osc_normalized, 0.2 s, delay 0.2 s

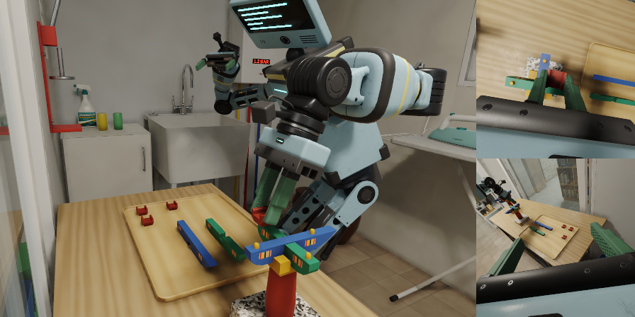R 421 -56 1193, 41 85 -33, 90 -44 -4, 110. L 394 753 977, 35 12 -93, 32 -95 0, 27. Base. Camera 507 1177 1179, -15 -95 -27, -99 15 4

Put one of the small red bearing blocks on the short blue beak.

[0.000, 0.000, 0.000, 0.000, 0.000, 0.000, -1.00, -0.009, 0.024, -0.016, 0.000, 0.011, 0.004, 1.00, 0.000, 0.000, 0.000]
